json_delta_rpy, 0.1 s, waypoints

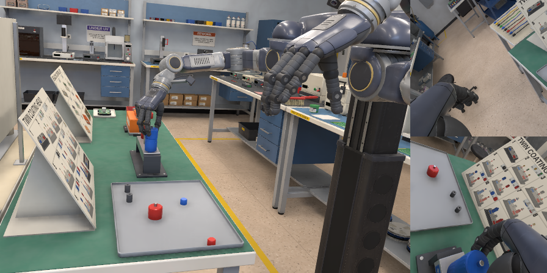R 478 -318 1003, 0 0 -100, 72 69 0, 34, tips 14 21 124, 24 71 125, 7 71 126, -10 40 58, -21 40 53. L 361 380 1226, 0 0 -100, -100 0 0, 96, tips 15 12 123, 21 -106 124, 4 -106 125, -13 -107 122, -28 -104 102. Base. Camera 664 867 1314, -29 -92 -26, -96 28 8

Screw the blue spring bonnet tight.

{"right": {"position": {"x": -0.1, "y": 0.8, "z": 0.0}, "rotation": {"roll": 0.0, "pitch": 0.1, "yaw": -17.0}, "grip": 0.21, "thumb": {"thumb_x": 3.8, "thumb_y": 24.0, "thumb_z": -7.0}, "index": {"index_x": -1.7, "index_y": -12.3, "index_z": -2.7}, "middle": {"middle_x": -0.5, "middle_y": -12.8, "middle_z": -4.1}, "ring": {"ring_x": -0.1, "ring_y": -0.1, "ring_z": -0.2}, "little": {"little_x": 0.1, "little_y": 0.7, "little_z": -1.0}}, "left": {"position": {"x": 0.2, "y": 0.6, "z": 0.1}, "rotation": {"roll": 0.2, "pitch": -0.2, "yaw": -0.2}}, "base": {"forward": 0.7, "left": -0.6, "turn_left": 0.0}}
